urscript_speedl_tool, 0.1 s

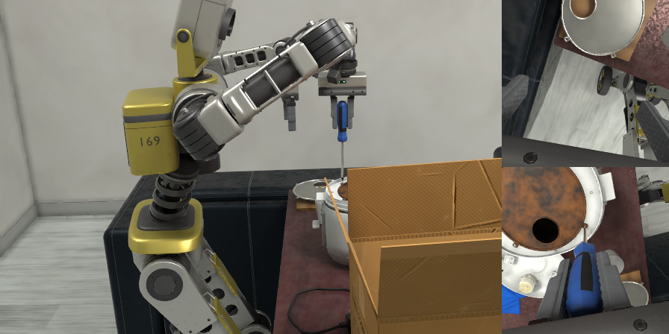R 186 490 1669, -3 100 0, -99 -3 12, 24. L 74 576 2019, 0 100 0, 6 0 -100, 110. Base. Camera 817, -2 33 94, 100 7 0

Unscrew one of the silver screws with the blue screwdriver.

speedl(in_tool([-0.005, 0.004, -0.006, -0.03, 0.01, 2.12]), a=5) # right
rq_move(255) # right
speedl(in_tool([0.000, 0.000, 0.000, 0.00, 0.00, 0.00]), a=5) # left
rq_move(0) # left
set_base([0.000, 0.000, 0.00])
